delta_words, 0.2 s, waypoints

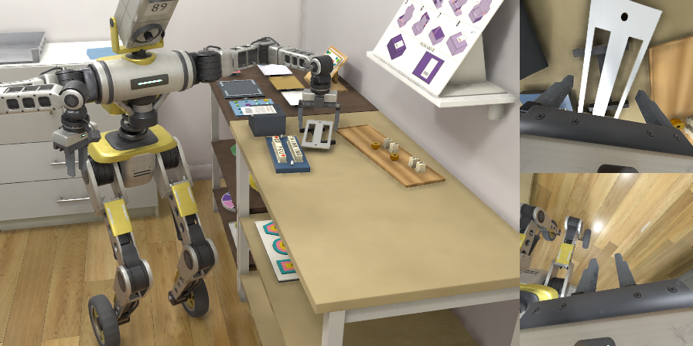R -473 689 1419, -11 99 7, -49 0 -87, 30. L 205 746 1889, 0 100 0, 99 0 -15, 108. Base. Camera 792, 0 44 90, 100 -1 0

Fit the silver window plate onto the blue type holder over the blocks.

R right 1 L right 1 down 19 near 1 B500500500
